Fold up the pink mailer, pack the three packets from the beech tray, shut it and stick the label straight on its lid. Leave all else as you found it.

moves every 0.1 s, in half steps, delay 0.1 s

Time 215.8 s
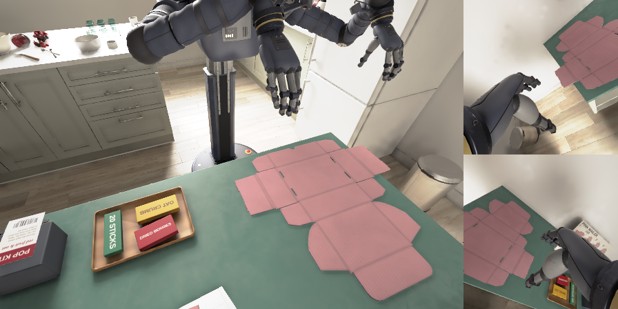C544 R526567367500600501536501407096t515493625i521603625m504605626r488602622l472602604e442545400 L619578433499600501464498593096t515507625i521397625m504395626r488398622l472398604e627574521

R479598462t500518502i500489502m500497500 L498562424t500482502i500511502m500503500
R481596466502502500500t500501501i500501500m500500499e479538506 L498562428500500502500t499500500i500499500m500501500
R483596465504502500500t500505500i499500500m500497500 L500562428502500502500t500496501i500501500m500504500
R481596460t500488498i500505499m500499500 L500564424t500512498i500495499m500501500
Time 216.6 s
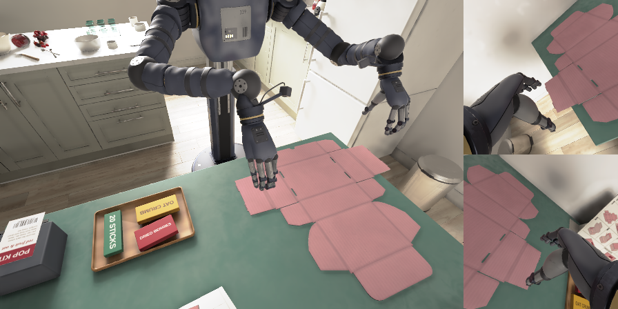C544 R517611349500600508534508406092t515493625i521601626m504601625r488602622l472600605e436565403 L619607398495600506466493594093t515507624i521400626m504399626r488398622l472399604e616585495

R489554481 L500564424502500502500
R496516494 L500560428
L499536458
hold
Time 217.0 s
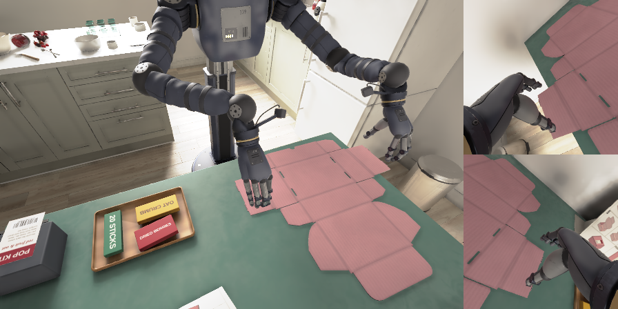C544 R515621345500600509534509406093t515493624i521601626m504601625r488602622l472600605e437570405 L618620383494599508467490594091t515508624i521403627m504399626r488398622l472399604e608586481

L502498502498500500500
hold
hold
L500500498
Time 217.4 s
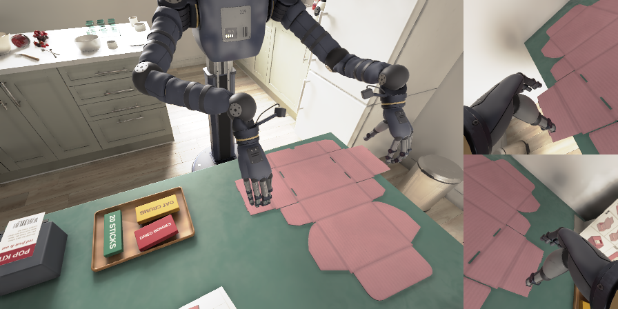C544 R515620346500600509534508406093t515493624i521601626m504601625r488602622l472600605e436570405 L619620382494600507467491594091t515508624i521403627m504399626r488398622l472399604e607586480

R500500500
Re508522507
Re513542515
Re517546517
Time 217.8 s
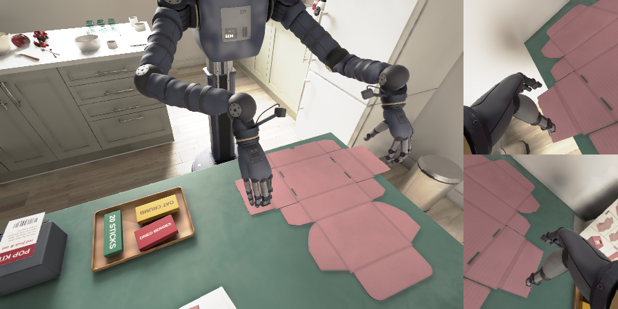C544 R515620346500600509534508406093t515493624i521601626m504601625r488602622l472600605e437572405 L619620382494600507467491594091t515508624i521403627m504399626r488398622l472399604e607586480

Re519544518
Re521542518
Re525540518
Re529538520
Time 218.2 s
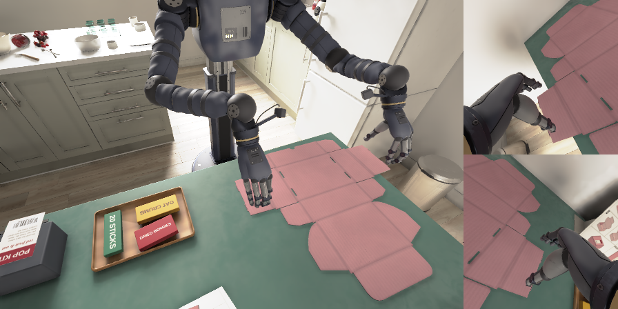C544 R515620346501600509534508406093t515493624i521601626m504601625r488602622l472600605e441582410 L619620382494600507467491594091t515508624i521403627m504399626r488398622l472399604e607586480

Re527534520
hold
hold
hold
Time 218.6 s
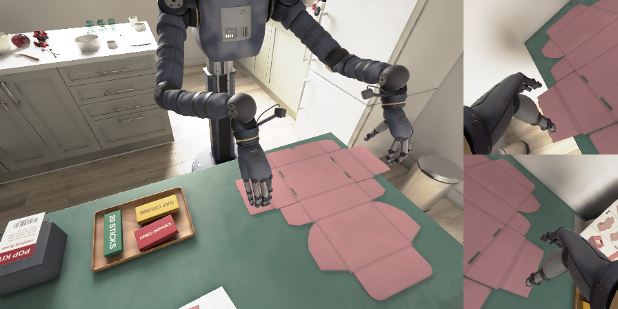C544 R515620346500600509534508406093t515493624i521601626m504601625r488602622l472600605e445589413 L619620382494600507467491594091t515508624i521403627m504399626r488398622l472399604e607586480

R502528494 L500528494
R503556488 L503556488
R503556492 L503556490
R500538498 L500540498
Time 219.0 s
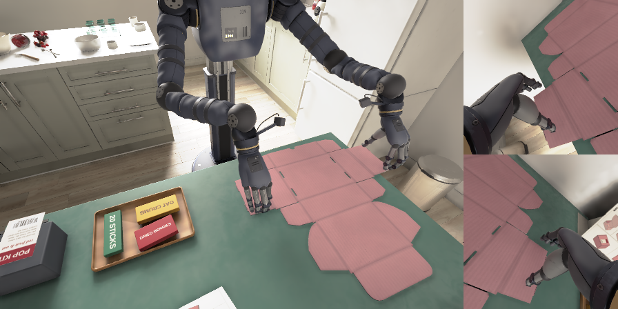C544 R516628344500600509534509406093t515493624i521601626m504601625r488602622l472600605e447590414 L619628381494600507467491594091t515508624i521403627m504399626r488398622l472399604e605587479

R498524506 L498524506
R495516512 L495514514
R492508521 L492506525i500495498
R487506535 L487504537i500495498
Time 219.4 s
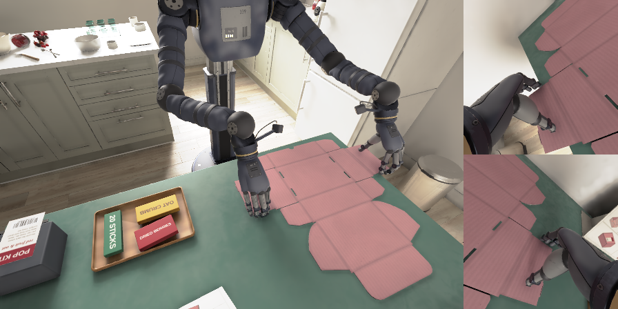C544 R515633345501600508534508406094t515493624i521601626m504603625r488602622l472600605e446592416 L618633382494600507467492594092t515508624i521403627m504399626r488398622l472399604e604589480

R482504545 L482502545i500494498
R480504549504498500500m500496501 L480502551502498500500i500494497
R478504552i500500499 L480500557i501495497
R478504556m500496501 L477500562502498502500i501496497
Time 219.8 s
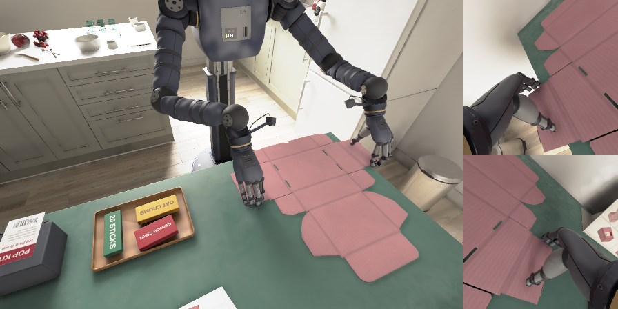C544 R512633355501600508535508407094t515493624i521601626m504603625r488602622l472600605e439596419 L614633393494600507466492594094t515508624i521399626m504399626r488398622l472399604e607594490

R477506558502498502500m500496500 L475502564500498502500i501495497
R477506558i500504498m500496500 L475502562500498500500i500496497
R478504554504498500500i500505498 L478500556502498500500i500499500
R480504549504498500500i500505497 L480498551i500503502e515498545
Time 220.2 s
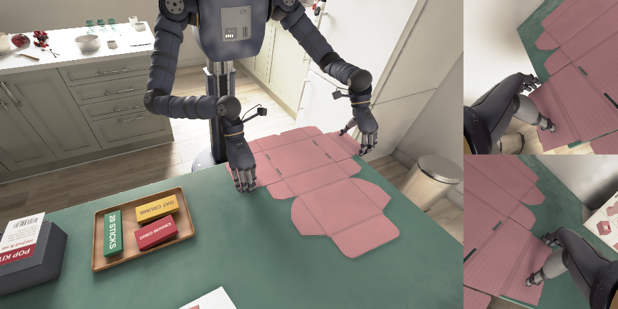C544 R507633367500600508536507407092t515493624i521599626m504601625r488602622l472600605e431600425 L609633407494600506464492593096t515508624i521394623m504399626r488398622l472399604e610597504

R483504539i501505497m500498501 L485500541i500505503e513496539
R488502531i501507496 L490498531500498500500e508498529
R495486514i501508496m500498501 L495482514
R506470504502498500500t500495499i500506498m500503501r500505500l500505497 L502468496502500504500t500504499i500497499m500495500r500495500l500496498
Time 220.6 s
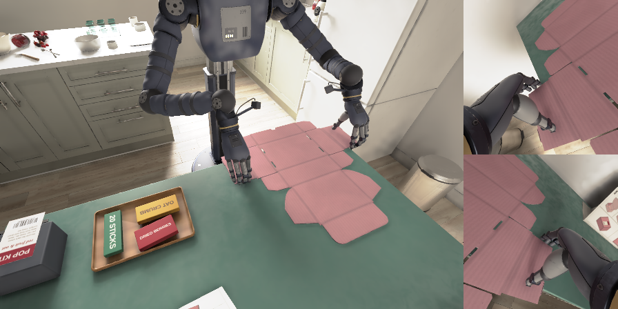C544 R504632375500600508536508407094t515493624i521604624m504600625r488602622l472600605e425602428 L606632415494600506463492593094t515508624i521398626m504399626r488398622l472399604e612597513

R534470527494496498500i500500501m500506500 L513470485499504514500
R562484559486494497500i499498501m500506499 L521484486498508526500i500496499
R576490576480494496500i500497501 L527490488497508532500
R578490578480494494500e541524515 L527492488495508534500
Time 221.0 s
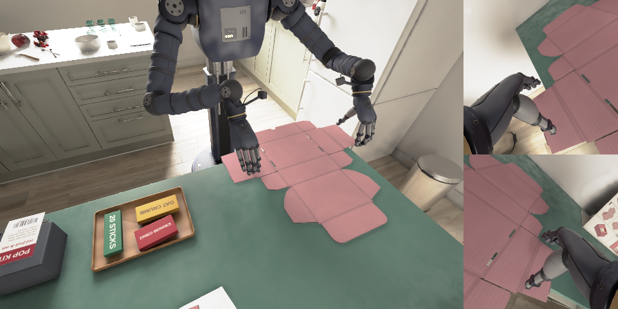C544 R513627383502600501539500408096t515488623i521606624m504605625r487607622l473602604e428604429 L609627412481598506468488594096t515511623i521395624m504394626r488393622l472395602e614595511

R576492578480492494500e545522516 L523492486495508534500
R574492576480492494500e551522518 L523492486496506532500
R574492574482492495500 L523492486496506532500
R576492576482492495500 L523492486497508532500
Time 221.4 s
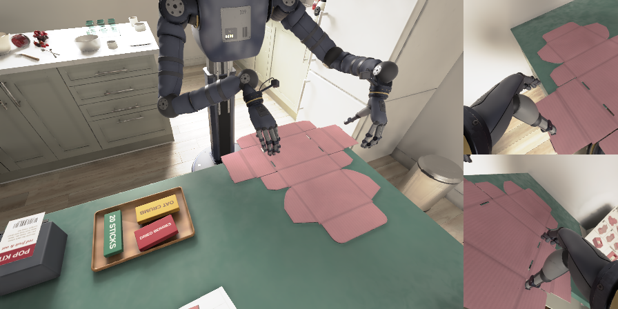C544 R530625399507599486544485412096t515488623i521606624m504606625r487607622l473602603e439609432 L613625409457590505477484596096t515512623i521394624m504394626r488393622l472395602e615593508

R576492576482494495500 L525492488497508532500
R576492576480494494500e564512525 L521494488496508530500
R574494576480492494500e564508523 L513496491497504518500
R569494570482494495500e562506525
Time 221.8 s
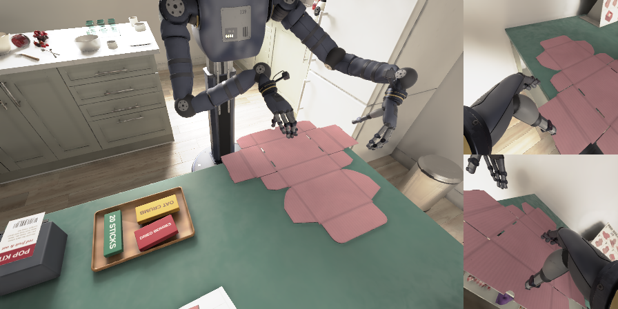C544 R548623416512595472548470417096t515488623i521606624m504606625r488607622l473602603e453613438 L617623407437578505487483598096t515512623i521394624m504394626r488393622l472395602e613592500

R541494543490496497500
R513496515
hold
hold
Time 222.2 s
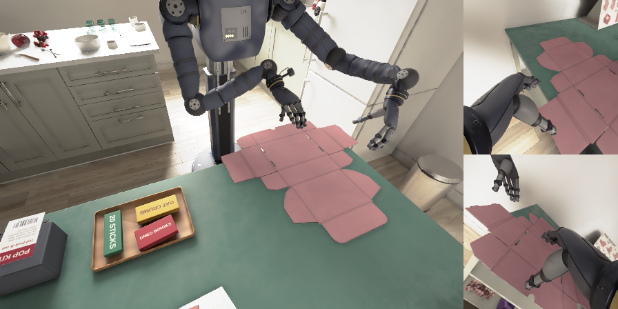C544 R555622424514593466549464421096t515488623i521606624m504606625r488607622l473603603e462614442 L618623407437577505487483598096t515512623i521394624m504394626r488393622l472395602e613592499

hold
hold
Ri500499501
Rt514508502i500505498m500503500
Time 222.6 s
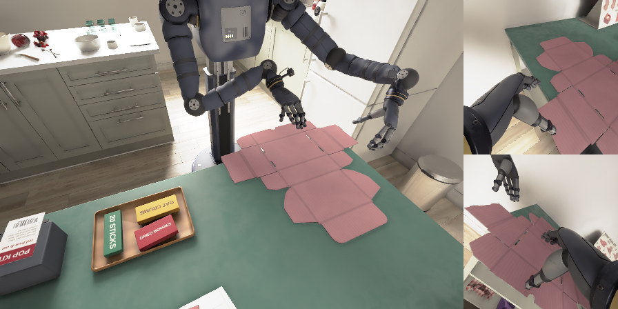C544 R555622424514593467549464421096t515488623i521606624m504606625r488607622l472603603e461614442 L617623407437578505487483598096t515512623i521394624m504394626r488393622l472395602e613592499

Rt544534499i502518491m500511498r499507498l499503498
Rt558564483i504527484m500523494r498516493l495508495
Rt541584462i505533475m500535485r496530483l491514489
Rt497584454i503519483m500529484l490515487
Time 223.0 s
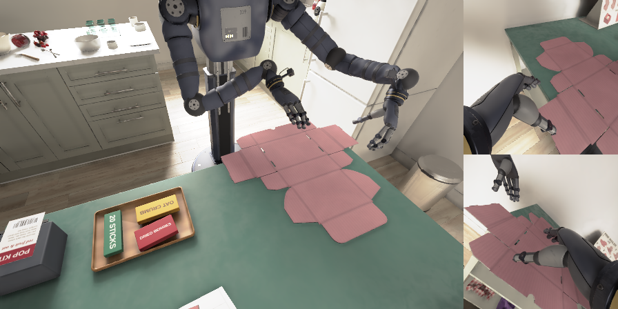C544 R555622424514593467549464421077t571534615i524627613m504625621r486619617l470607600e461614442 L617623406437578505487483598096t515512623i521394624m504394626r488393622l472395602e613592499

Rm500521484r497519484l492514485
Ri501504496l496508491
Rt490506498r499506494l498505494
R500506500 L500500500500500502500
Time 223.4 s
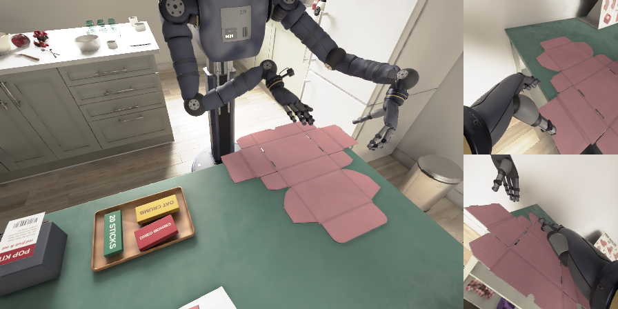C544 R555622424514593467549464421029t558602575i526640601m504652603r483643599l461620589e461614442 L617623406437578505487483598096t515512623i521394624m504394626r488393622l472395602e613592499

R500540500t498501500i500503496 L496500496499500512500
R500580502l499502497 L493498489498498526500
R498600502i500503496e472514520 L493500487497496532500
R498598500t500500499e477512516 L493502487495496534500
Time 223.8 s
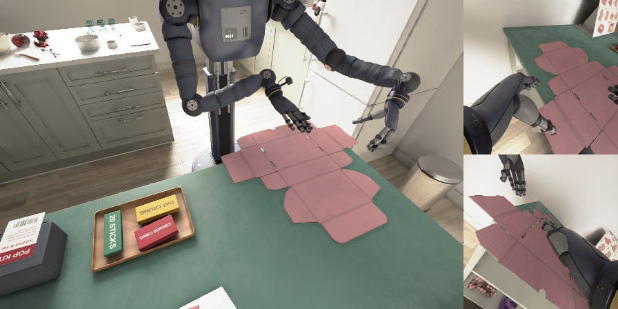C544 R555634424514593467549464421028t556604575i526641600m504653603r482645597l461621588e459616444 L616622405427569504488482598096t515512623i521394624m504394626r488393622l472395602e612592497

R500572500e487508513 L491502487495498534500
R500544502e493506508 L493500487497498532500
R500530500i500502498 L493500487497498532500
R498528500498500500500i500503497 L491502487497498532500
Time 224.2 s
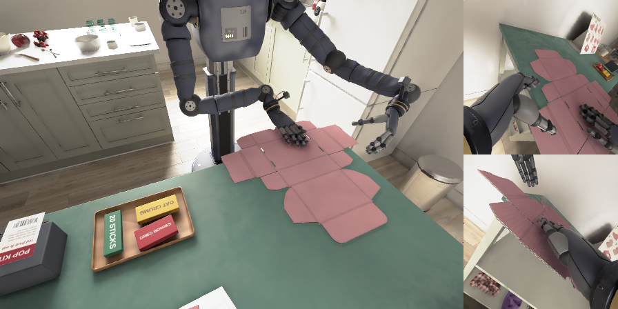C544 R555648424514593467549464421029t555604574i526643598m504653602r482645597l460621588e456617447 L614622402412548500491483598096t515512623i521394624m504394626r488393622l472395602e609591491

R500524496490500497500i501500499m501500500 L494502494498498520500
R503522490481500492500t502499500i501499501m501498502r500500499
R503520486477500492500
R503520484476500494500t500500502i501499501m501498502r500499500l500502497 L502500498
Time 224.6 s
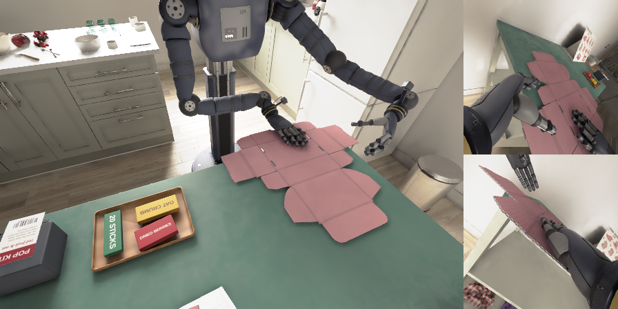C544 R556651422520587456547452426030t556604573i526644596m504654601r482645597l460621588e455618449 L613622401407537499492483598096t515512623i521394624m504394626r488393622l472395602e607590486

R505520484475500492500t503498502i501499500r500500501
R505520482475502492500t501499502i501499500r500500501
R505520482474502494500t498500502i501500499e514498499
R505520482474500494500t498500502i501499500m500499502e518496497
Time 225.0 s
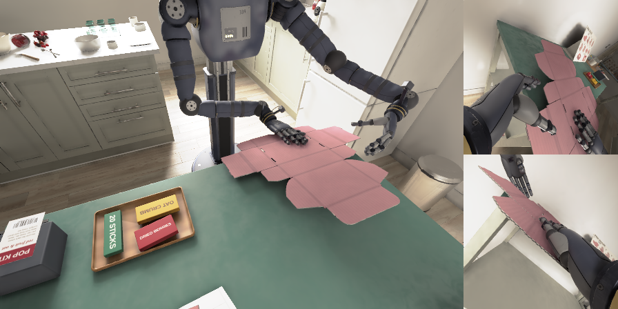C544 R557653419527574439542434438029t557604574i527644597m505653602r482645597l461621588e455619450 L613621401407537499492483598096t515512623i521394624m504394626r488393622l472395602e607590486

R506520480476500494500i501500499
R504520480476502494500t501499502i502500498 L496502498
R501518484486502497500i502500498 L471502490500504504500
Ri502501497 L441502479500508506500
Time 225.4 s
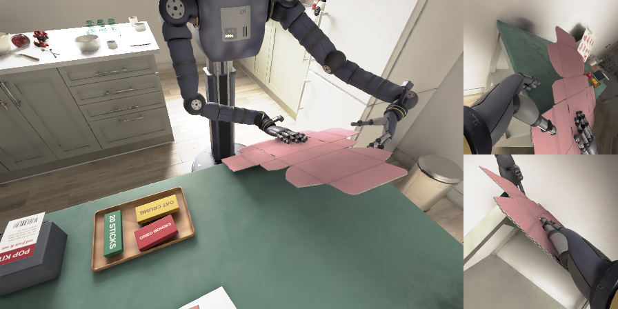C544 R559655416532558425536420452030t556604574i526644596m505654602r482645597l461621588e459619451 L612621401407537499492483598096t515512623i521394624m504394626r488393622l472395602e607590486

Rt500499502i502502495m500498502 L426504474502510506500
Ri502502495m500498502r500500499l499502497 L424504474502512506500
Ri502503494l499502497 L426502476500512506500
Rt501498503i502503494m500498502r500499501l499502496 L429502478500510506500
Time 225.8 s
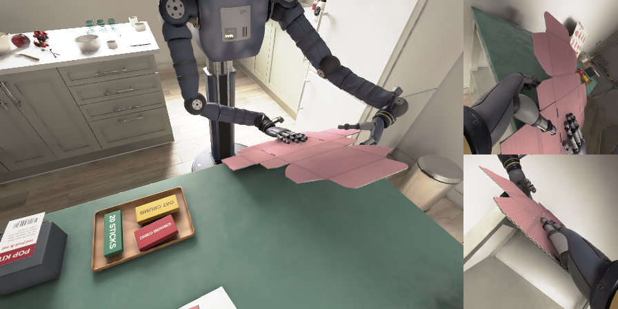C544 R559655416532558425535419453030t556605574i527646594m505655600r482645596l461621587e460619451 L595622396406533507502483598096t515512623i521394624m504394626r488393622l472395602e602594483

R496506498511502509500i502503493m500497503l499502496 L455504484500508502500
R496504504521502512500i500501497l499502496 L487502493500506498500
R496504502519500510500t502497503i499499501m500496504l499502496
Rl500502497 L502502500500502500500
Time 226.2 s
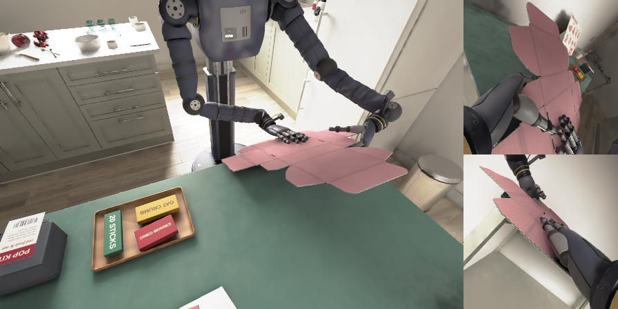C544 R558655417530565430538425447031t555604574i528646593m504655599r482646596l460622587e458619451 L587622394406532512507483598096t515512623i521394624m504394626r488393622l472395602e598596480

R498510494t501498503i499498503r500498502l500503496
Ri499498502r500498503l500502497
Rm501496505
Rt501498502l499501499
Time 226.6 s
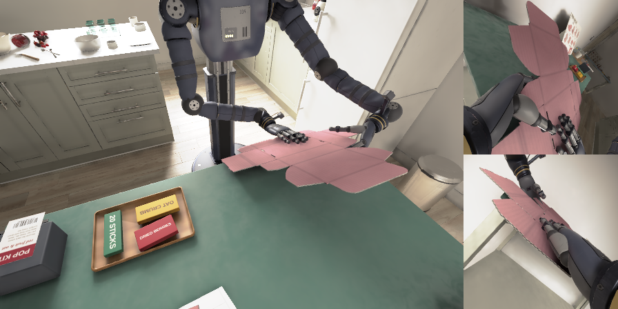C544 R558654417531566431539425446031t556604575i527645595m504655600r482646597l461622586e457619451 L588622394406532513508483598096t515512623i521394624m504394626r488393622l472395602e598595480

R496510496509502509500t502498502i499499501m501495506r501498502l499502497 L502502498
R496508500519502512500t501498502i499498501r501497503l500501498 L502504500500502498500
R494506504529502514500i499498501m501495506r501498502l500502498 L502504500500506498500i500502501
R494508506531502516500t501499501i499498501 L502502500498506498500
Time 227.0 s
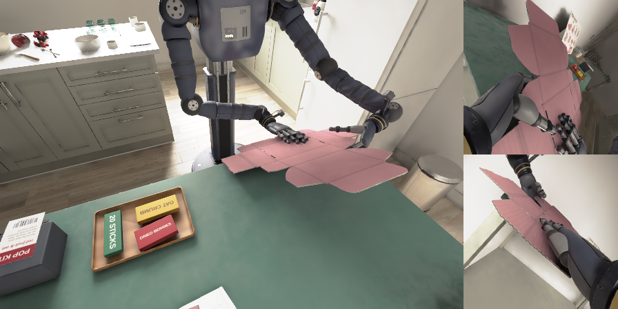C544 R558654419528571436541430441031t555603576i527645596m504655600r482645597l460622587e456619451 L588622394406532514509482598096t515512623i521393624m504394626r488393622l472395602e598595480

R494510506533502517500i499498500m501494507r501498502e496498494 L502504500498506496500i500503501
R492510505535502519500i499498500m501493508 L502504500500506496500
R492510505535500519500t501500499i499499499l500501498 L502502500500506498500
R494512506537500519500t500501499i499495504 L502502500498506498500
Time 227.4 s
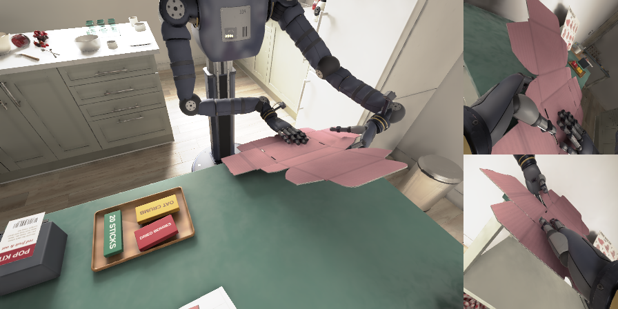C544 R556652422522583449545445430034t556603576i527646591m504658596r482648594l460624585e455619450 L588623395408534518513482598096t515512623i520395624m504394626r488393622l472395602e598593477

R494516506539502519500t499501498i500496505m502490512 L502504500498506496500
R494518506541500519500t499501499i500495506m502486516l499501498 L502504500498506496500i502501500
R494522504537500519500i500495507m502485517l499500500 L500496502496510494500
R494526502i500494508m503484518r502493508l500501499 L500482506495514488500i503500500
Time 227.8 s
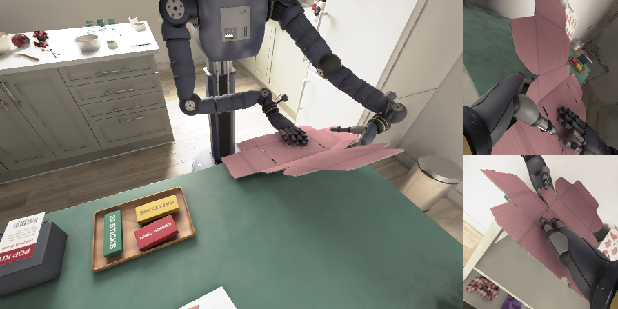C544 R555650424516592464549461422035t556604574i526647590m503660594r482649592l460623586e455619450 L588623396410537522517482597096t515512623i519396624m504394626r488393622l472395602e599590475

Ri500493509m503482519r502492509 L499474512493516481500
Ri500493509m503482520r502492510l500502497 L497480516494518477500
Ri500492510m503481520 L495486518494516477500i503498500
Rm503483517r502492510 L494488520492516479500i503498500
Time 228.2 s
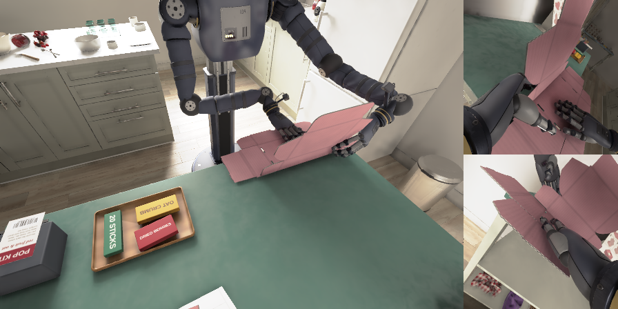C544 R555650424515593467549464421032t556604573i526646592m504657598r482647595l460623585e455619450 L588619399420551531526482595096t515512623i520395624m504394626r488393622l472395602e601590477

R494530500515500511500i501493509m503482518r502490511l499501498 L496492520490516479500e516502521
R496530500511500509500i500491510m503481518l499501498 L497498516488516479500i503503501
R496532500510500507500i501494507r502490510l500501498 L497502516484516479500
R496532500508500507500t500500501i500493508m502481517r501492508l500501499 L499506516483518481500i502503502
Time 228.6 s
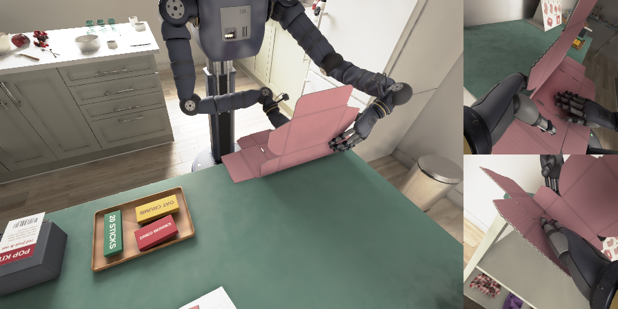C544 R556650424516592465548462421030t556604574i527645595m504655600r483645597l460622586e455619450 L587618403433566535534485593096t515512623i522393624m504394626r488393622l472395602e604591482

R496532502510500507500i500493508r501491508l500502497 L498508520481516482500
R496530502511500509500l500501498 L496512524477514484500i501503501
Rt499500501m502482516r501492508l500502498 L494516528477514484500
Rt500500501r501492508l499502497 L490518527481516482500i500506503
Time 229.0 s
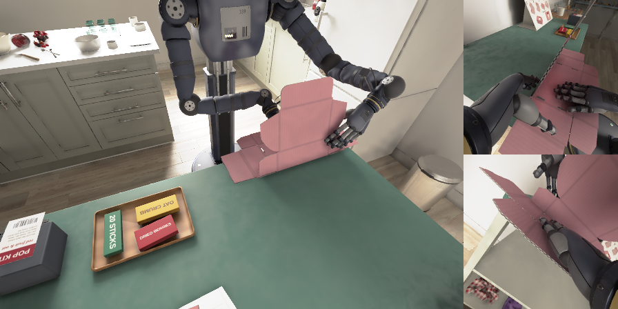C544 R556650423518591462548459423029t556604574i527644596m504653602r483644598l461622587e455619450 L587620408448580529542494590096t515512623i522390622m504394626r488393622l472395602e605594488

R494530504i500493508 L490522525486516479500i500508503
Rt501499501r501493507 L490524521488516477500i500509503
Rt500500501m502483516l500502498 L495518514489514481500
Ri500494506 L500512506
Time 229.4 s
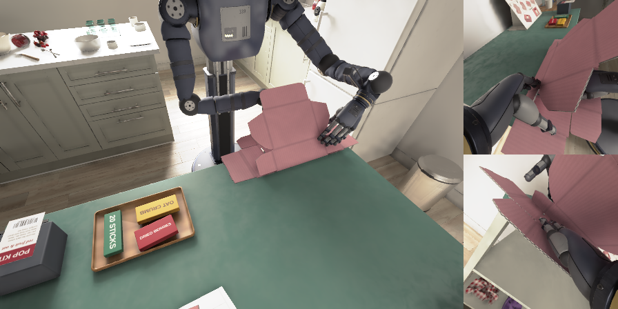C544 R556650424518591462548459423029t556604575i527644597m505653602r483644599l460622587e455619450 L585624412464590524551498586096t515512623i522395624m504394626r488393622l472395602e607597496

Rt501500500
Rt499500500m502483515r501494507l499502498 L502510504504502498500
Rt501499500i499493507m502484515
Rt498500501r501494506
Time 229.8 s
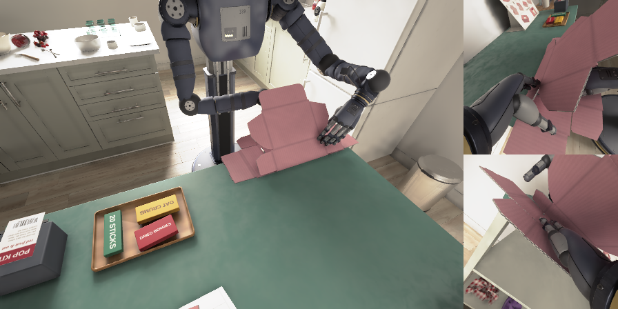C544 R556650424518591462548459423029t556604574i527644596m505653602r483644599l460624584e455619450 L585624413467592523553498585096t515512623i521394624m504394626r488393622l472395602e607597497

Rt500500501 L504506496506496504500
Rm502485514 L507496485511486513500
Rt502499500r500495505 L512488477517480517500
Rt500499500i499493508 L514486473521478518500
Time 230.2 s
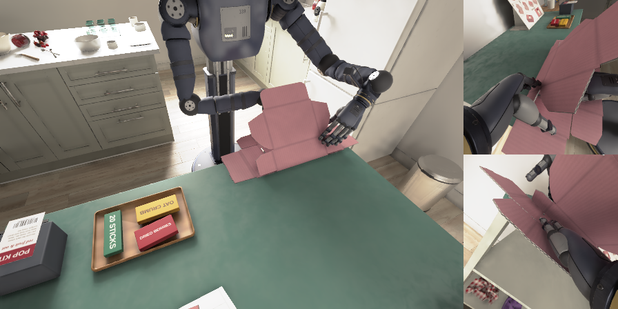C544 R556650424518591462548459423030t556604574i527644596m505654602r483644598l460624584e455619450 L585623411460588524547497588096t515512623i522400626m504394626r488393622l472395602e607597495

Rm502485514 L514490475521478520500i500497499
Rt499500500i499492508 L514494475519478520500i499495499
Rt503499500m502485513 L514498473519478520500i499494498
Rr501495505 L516500471519478520500i499495498
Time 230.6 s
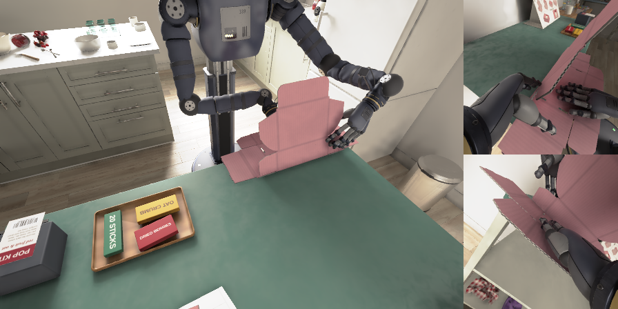C544 R556650424518591463548459423030t555604574i527644596m504654602r482644598l460624584e455619450 L588620406443577528532490594096t515512623i522397625m504394626r488393622l472395602e606595490

Rm502484514 L522506476517476519500i499497499
Rt502499501r501496505 L533508485511474517500
R496514500e505496490 L537512493503474508500t500493501i500512501m500508499r500508500l500505503
R496480496t500500501i499492509l500501499e508492481 L527518492493478489500t500489502m500512500r500512500l500509505
